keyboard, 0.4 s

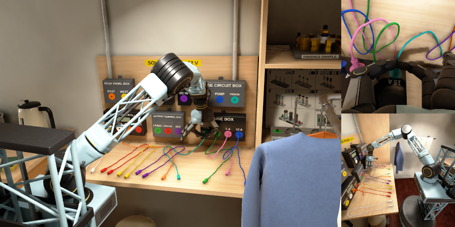R 141 737 1599, 10 97 21, -98 7 17, 1, tips 0 -16 159, 30 116 164, 0 8 160, -30 119 162. Base. Camera 836, -2 35 94, 100 5 0

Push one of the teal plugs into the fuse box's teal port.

> a3 r10 s12 z20 thumb 0 -7 0 index 0 2 -1 middle 0 8 1
